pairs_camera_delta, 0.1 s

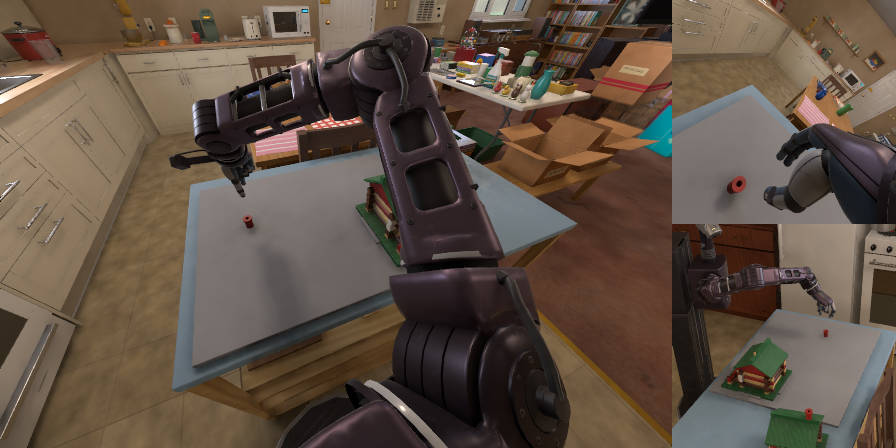R -228 -88 536, 3 69 72, -37 -66 65, 33, tips 13 17 105, 20 62 105, 6 63 105, -8 34 55, -18 33 50. Base. Head -42 45. Camera 1280, 0 -70 -71

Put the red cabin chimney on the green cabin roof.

position x=-8 y=+36 z=+30 rotation rx=-0.6 ry=-0.7 rz=+0.7 grip=-1 thumb thumb_x=+0 thumb_y=+0 thumb_z=+0 ring ring_x=+0 ring_y=+0 ring_z=+0 little little_x=+0 little_y=+0 little_z=+0 | base forward=+0 left=+0 turn_left=+0.0 | head pan=-0.1 tilt=+0.0
